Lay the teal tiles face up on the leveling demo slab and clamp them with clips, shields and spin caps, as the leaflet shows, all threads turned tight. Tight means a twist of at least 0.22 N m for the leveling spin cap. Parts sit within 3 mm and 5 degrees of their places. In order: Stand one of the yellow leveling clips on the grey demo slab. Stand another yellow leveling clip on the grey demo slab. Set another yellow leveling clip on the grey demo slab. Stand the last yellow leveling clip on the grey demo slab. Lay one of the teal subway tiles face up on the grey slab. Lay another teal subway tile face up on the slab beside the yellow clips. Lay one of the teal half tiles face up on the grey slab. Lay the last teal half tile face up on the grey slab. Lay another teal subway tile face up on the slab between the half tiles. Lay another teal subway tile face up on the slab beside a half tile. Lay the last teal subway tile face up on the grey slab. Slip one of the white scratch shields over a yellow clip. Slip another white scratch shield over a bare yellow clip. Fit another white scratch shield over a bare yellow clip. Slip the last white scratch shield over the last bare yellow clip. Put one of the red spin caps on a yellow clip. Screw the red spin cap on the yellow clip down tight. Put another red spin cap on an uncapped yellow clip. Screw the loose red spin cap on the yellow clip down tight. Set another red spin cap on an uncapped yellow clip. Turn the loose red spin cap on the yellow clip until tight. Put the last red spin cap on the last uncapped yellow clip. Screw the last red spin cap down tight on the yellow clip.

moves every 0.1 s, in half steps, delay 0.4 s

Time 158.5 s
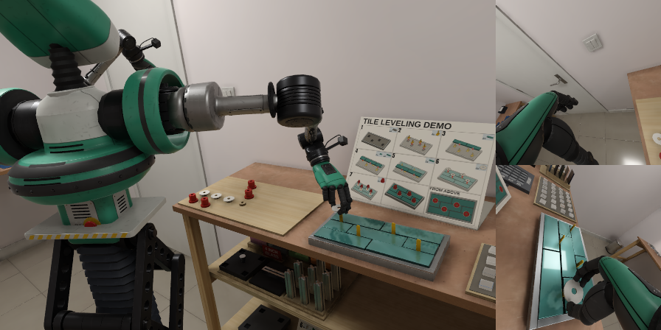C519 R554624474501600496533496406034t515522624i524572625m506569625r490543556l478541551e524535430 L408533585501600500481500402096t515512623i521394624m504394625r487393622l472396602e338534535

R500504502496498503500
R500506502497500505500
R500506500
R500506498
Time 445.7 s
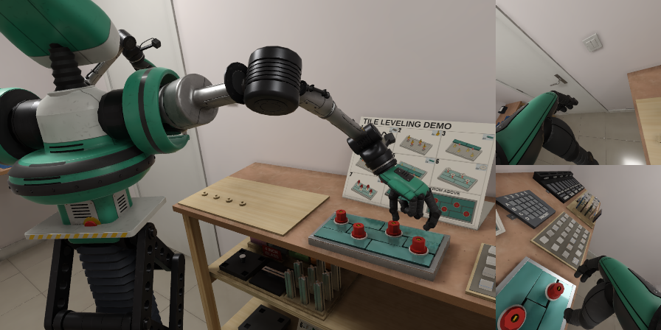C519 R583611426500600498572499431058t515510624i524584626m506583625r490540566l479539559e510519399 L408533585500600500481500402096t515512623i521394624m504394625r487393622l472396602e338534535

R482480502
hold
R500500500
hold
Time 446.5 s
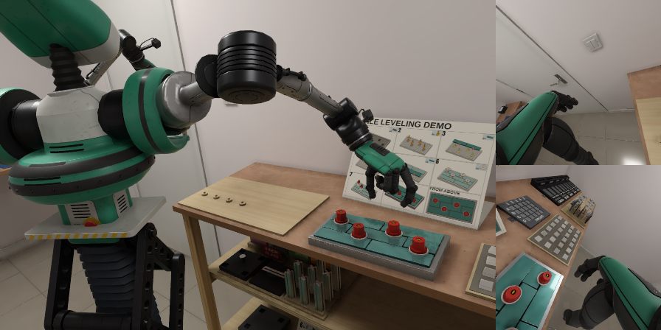C519 R571596428500600498572499431060t515509624i524584626m506584625r490540566l479539559e500512390 L408533585500600500481500402096t515512623i521394624m504394625r487393622l472396602e338534535

R569580498500488500500t500504500i500495500m500495500
R565582499502490500500t500502500i499498500m500499500
R553578500502492498500t500508499i499495499m500496499r500500498l500500498
R530570498t500503500i500496500m500496500r500500501l501500500
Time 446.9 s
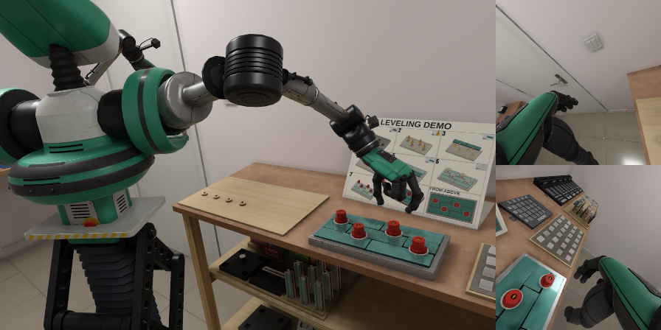C519 R576602427499600498574499433051t515514624i524580626m506580625r490540566l479539559e502514392 L407533585501600500481500402096t515512623i521394624m504394625r487393622l472396602e338534535

R510564500500498498500t500503500i500497500m500497500r500500501e522528528
R502554500t501509499i500494500m500494499r500500499l500500499
R500542500t500501500i500499500m500499500r501500500l500500501
R500524500t500499500i500501500r500500501
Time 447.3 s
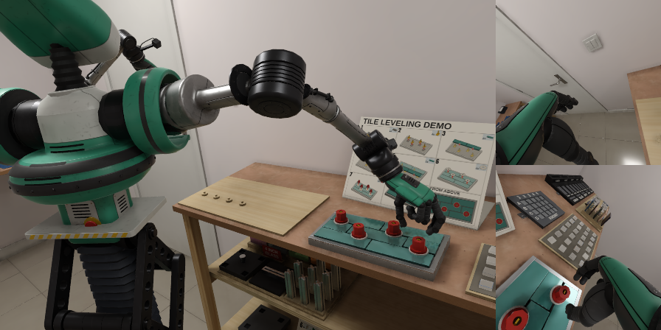C519 R589619427499600499579500438040t515520624i523575625m506576625r490540565l478539559e511521400 L408533585500600500481500402096t515512623i521394624m504394625r487393622l472396602e338534535

Rt499495501m500502501r500500501
hold
hold
hold
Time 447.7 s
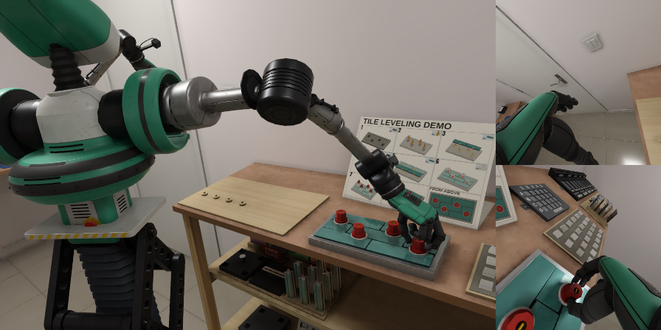C519 R589629427500600499579499439031t516525624i523571625m506571625r490540565l479539559e515526406 L408533585501600500481500402096t515512623i521394624m504394625r487393622l472396602e338534535

Rt500504500i500497500m500497500
R498500498500498500500t500506500i500495500m500495500
Rt500506500i500495500m500495500
Rt500505500i500495500m500495500
R500498500t500504500i500495500m500495500
R500498500500504500500t500504500i500495500m500495500
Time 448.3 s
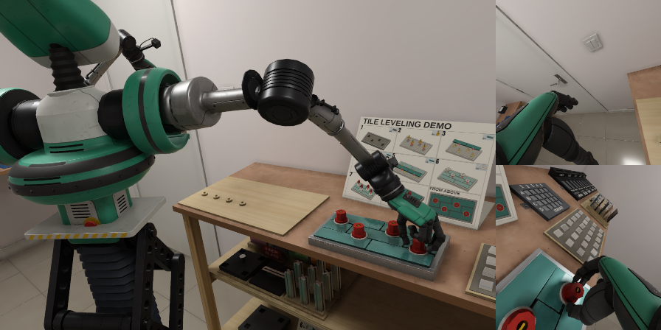C519 R589629427500600499579499439036t515521624i524573625m506572625r490540566l479539560e516526406 L407533585500600500481500402096t515512623i521394624m504394625r487393622l472396602e338534535

R500498500500524500500t500499500i500500499m500495500
R498500500500544500500i500501500m500495500
R498500500500552500500m500495500
R498500500500550500500t500503499i500499500m500499499
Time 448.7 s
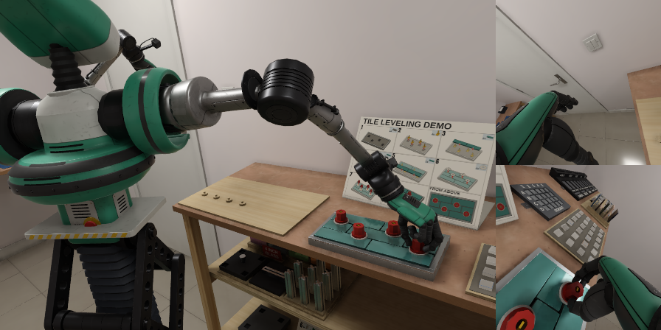C519 R589630427500600499579499439024t515527625i524567626m506566626r490540566l479539560e516526406 L408533585500600500481500402096t515512623i521394624m504394625r487393622l472396602e338534535

R498500500500546500500t501517496i499492498m500494497r500500498l500500498
R498500502500540500500t503530489i498486495m499488493r500500497
R498498502500524500500t506537484i498482494m499482491l501500497
R500498500498510500500i497482493m499485492r500500497l501501497
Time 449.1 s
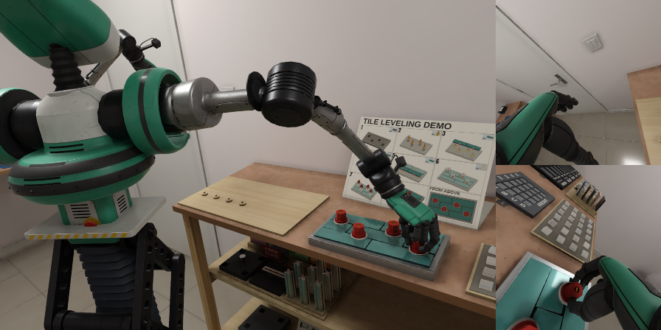C519 R589629426500600499562499422023t515526625i524568626m506561626r490540566l479539560e518528410 L408533585500600500481500402096t515512623i521394624m504394625r487393622l472396602e338534535

Ri497480493m500486493r500500497
R502498498500500500500t508534485l500500498
Ri496479493m500488494r500500497l500500498
Rt507534484l500500498
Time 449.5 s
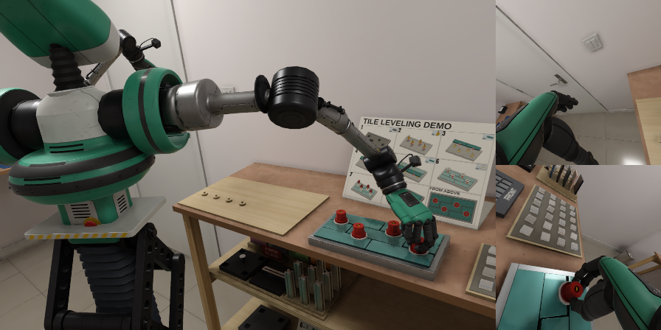C519 R588630427500600499539499408015t512532623i524566625m505557624r490540564l479539558e520530415 L407533585500600500481500402096t515512623i521394624m504394625r487393622l472396602e338534535

R504496499
Rt508534484i497478492r500501497l500501498
R504496497
hold
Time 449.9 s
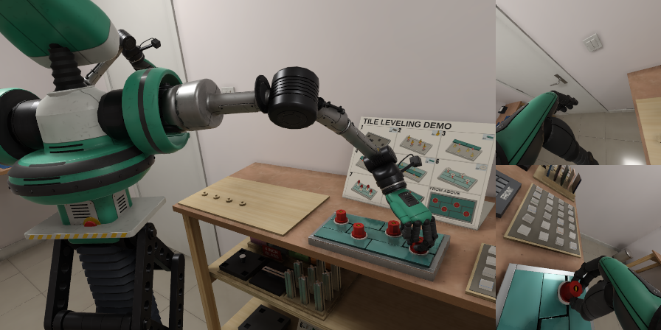C519 R588630427500600499538499408014t513532624i525566625m506556624r490540561l479540555e520530416 L407533585501600500481500402096t515512623i521394624m504394625r487393622l472396602e338534535

Rr499501499l500501499
hold
Rt509533484i495478491m501490495r499501499l500501499
hold
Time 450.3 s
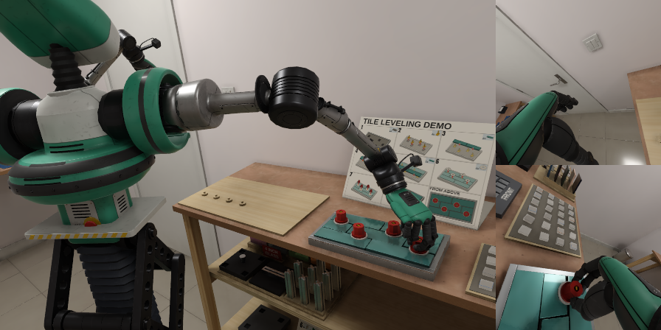C519 R588629427500600499538499408013t513533623i525566626m505555624r490541557l479541552e520530416 L407533585500600500481500402096t515512623i521394624m504394625r487393622l472396602e338534535

R502496500
R502498500
R502498502
R502500502
hold
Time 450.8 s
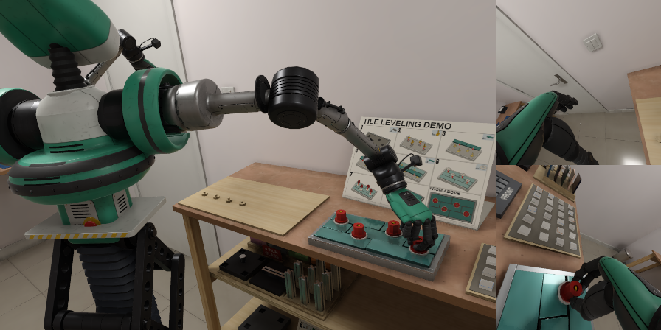C519 R588629427500600499538499408013t514532623i524566625m506555624r490542556l478542551e520530415 L407533585501600500481500402096t515512623i521394624m504394625r487393622l472396602e338534535

R502502502
hold
hold
hold
R506500501502482500500
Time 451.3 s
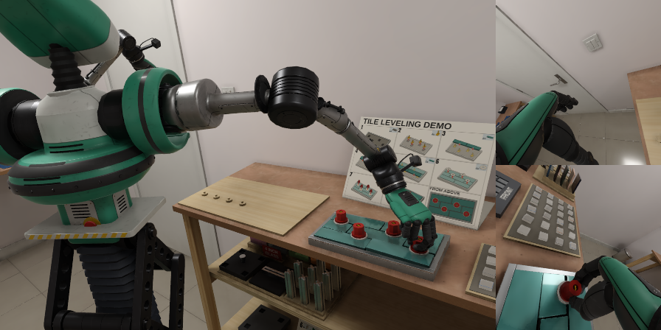C519 R588629427500600499538499407013t515533623i523566625m507555624r490542556l478542551e520530415 L407533585501600500481500402096t515512623i521394624m504394625r487393622l472396602e338534535

R509500502502466500500t505526490i498483494m499493497r500501500
R509500504502472500500t501509497i500494498m500498499e492496481
Rt499500500i501500500m500501500r500499500e496502491
Rt498499500i500501500m501503501r500499500
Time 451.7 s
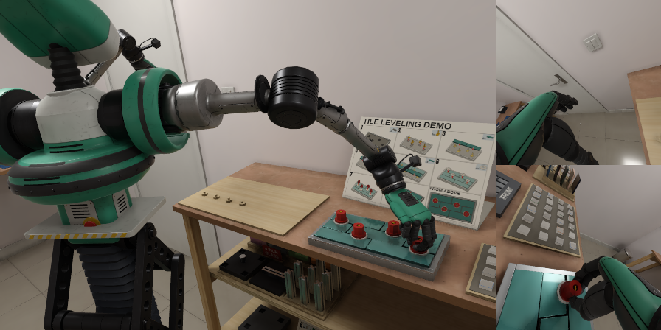C519 R588629427500600499538499407013t515533623i523566625m507555624r490542556l478542551e520530416 L407533585501600500481500402096t515512623i521394624m504394625r487393622l472396602e338534535

Rt499499500i500501500m500504501
Rt499499499i500502500m501505501
Rt500496499i500505500m501511501r500500501l500499501
Rt500490500i500510500m501521501r500499504l500500503
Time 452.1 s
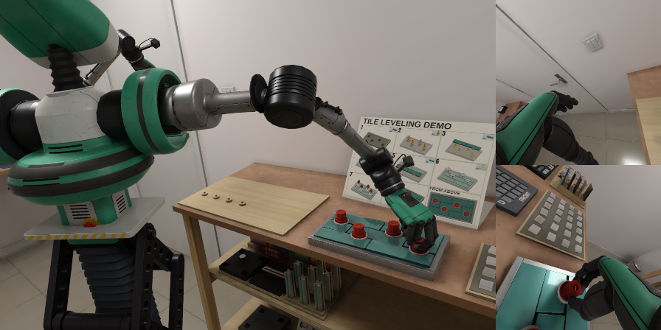C519 R588629426500600499551499414015t516531624i523568625m506554623r490542556l478542551e519530412 L407533585501600500481500402096t515512623i521394624m504394625r487393622l472396602e338534535

Ri500507500m500522501l500499504
Rt500495501i500503500r500499507l501497504
R500500500i501498500m499502501l501498505
Ri500496500m500496501r500500504
